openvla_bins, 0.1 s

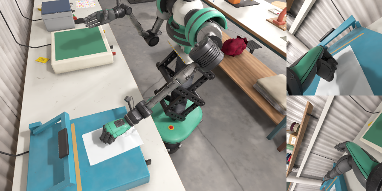R -252 -398 1005, -23 64 -73, -96 -3 27, 96, tips 15 -12 123, 21 106 124, 4 106 125, -13 107 122, -28 104 102. L -168 198 845, -44 78 45, 75 4 66, 0, tips 21 -44 80, 17 -49 125, 6 -44 75, -10 -40 66, -22 -39 60. Camera 844, 1 -68 -73

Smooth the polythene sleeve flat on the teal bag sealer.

128 128 128 128 128 128 255 128 128 128 128 128 128 128 128 128 128 128 128 128 128 128 120 130 126 128 128 128 0 128 128 128 128 129 127 128 128 128 128 128 128 128 128 128
